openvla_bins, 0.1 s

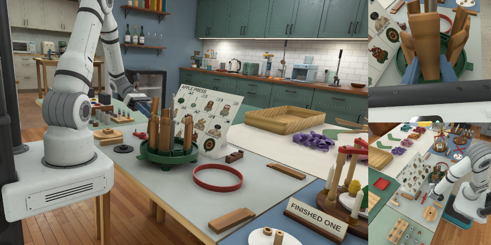R -138 -34 1063, 70 63 -33, -50 11 -86, 35. Base. Camera 428, 7 -96 -26

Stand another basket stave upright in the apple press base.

130 134 126 131 130 121 58 128 128 128
